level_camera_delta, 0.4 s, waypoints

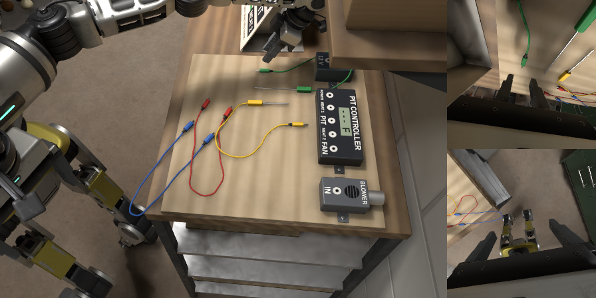R -274 474 216, 0 100 0, -45 0 -89, 110. L 89 721 790, -49 87 4, -9 0 -100, 34. Base. Camera 1667, -4 83 55, 100 4 0

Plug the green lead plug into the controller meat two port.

R500500500 L501509500500500499500 B500500500
